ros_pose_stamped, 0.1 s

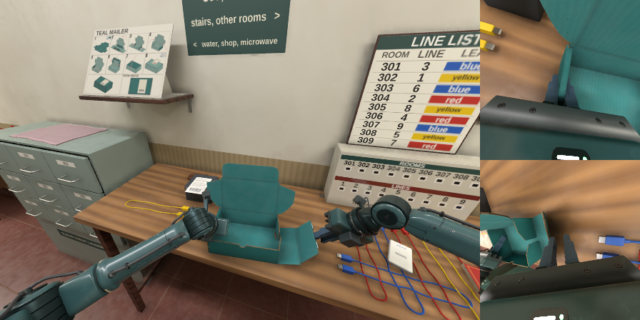R 484 -250 884, 36 41 -84, -14 -86 -49, 15. L 561 80 845, 64 -10 -76, -17 -98 -1, 9. Base. Head 0 27. Camera 120 -1 1335, 89 0 -45, 0 -100 0
right_pose: {position: {x: 0.4839, y: -0.2503, z: 0.8843}, orientation: {x: -0.952, y: 0.116, z: -0.160, w: 0.235}}
right_gripper: {position: 0.0153}
left_pose: {position: {x: 0.5609, y: 0.0803, z: 0.8449}, orientation: {x: 0.935, y: -0.083, z: 0.344, w: 0.024}}
left_gripper: {position: 0.0088}
base: {forward: 0.0000, left: 0.0000, turn_left: 0.000}
head: {pan: -0.002, tilt: 0.471}

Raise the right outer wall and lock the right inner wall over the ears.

right_pose: {position: {x: 0.4870, y: -0.2319, z: 0.8993}, orientation: {x: -0.929, y: 0.119, z: -0.153, w: 0.315}}
right_gripper: {position: 0.0452}
left_pose: {position: {x: 0.5604, y: 0.0807, z: 0.8368}, orientation: {x: 0.933, y: -0.083, z: 0.349, w: 0.023}}
left_gripper: {position: 0.0000}
